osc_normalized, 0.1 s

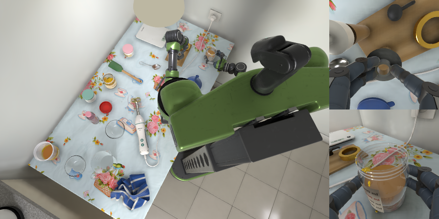R 536 -216 52, 93 16 -34, 17 -98 0, 65, tips 0 -41 145, 12 42 146, -12 41 146. L 584 -1 82, 0 0 -100, 27 -96 0, 18, tips 0 19 145, 12 -16 147, -12 -17 146. Base. Camera -118 350 1264, 28 -11 -95, -28 -96 3

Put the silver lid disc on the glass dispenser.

[0.000, 0.000, 0.000, 0.000, 0.000, 0.000, 0.20, 0.000, 0.000, 0.000, 0.000, 0.000, 0.000, 0.000, 0.000, 0.000, -0.004, -0.033, 0.097, -0.001, -0.002, -0.006, 0.94, 0.000, 0.000, 0.000, 0.000, 0.000, 0.000, 0.000, 0.000, 0.000, 0.000, 0.000, 0.000]
